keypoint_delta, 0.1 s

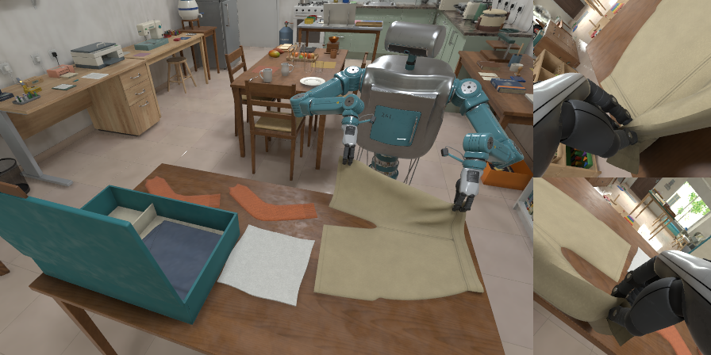R 304 645 955, -4 99 -13, -31 -14 -94, 0, tips 15 44 122, 25 56 125, 5 57 125. L 637 694 736, 0 100 0, 31 0 95, 0, tips 17 -42 123, 22 -56 126, 3 -50 123. Base. Camera 1592, -1 60 80, 100 2 0

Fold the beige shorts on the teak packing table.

R500500500t503524487i495480490m500490495 L500500500502500504499500496t503472486i497521490m501507497 B507501500
